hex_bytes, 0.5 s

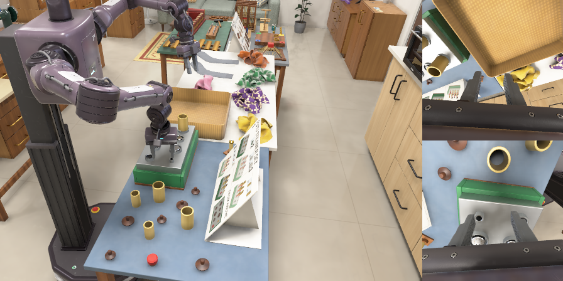R -159 775 991, -1 99 15, -100 0 -8, 59. L -67 631 1450, 20 96 -17, 65 0 76, 36. Base. Camera 937, 2 58 81, 100 -3 0

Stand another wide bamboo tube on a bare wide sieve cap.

BA98FA9F97BA99B4B77777FD7FC7FF800800800ABC800800800
